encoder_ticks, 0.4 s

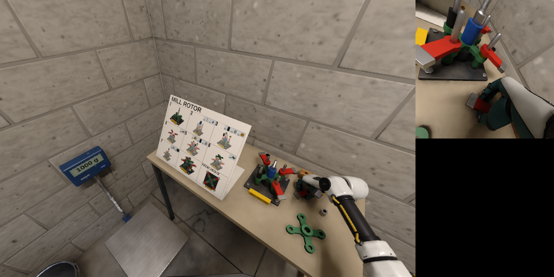R joints 7 41 85 52 -58 -18, 465 -463 14, -1 0 -100, 98 21 -1, 23, tips 15 28 124, 24 66 125, 6 66 125, -10 40 63, -21 39 57. Torso joints 434. Base. Camera 76 -9 696, 76 -3 -65, -4 -100 0
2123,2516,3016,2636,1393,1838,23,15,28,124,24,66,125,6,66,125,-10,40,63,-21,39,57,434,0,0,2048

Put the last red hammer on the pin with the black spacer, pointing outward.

2119,2524,3029,2639,1389,1848,8,16,34,123,23,62,125,6,62,124,-10,41,58,-21,39,53,434,0,0,2048
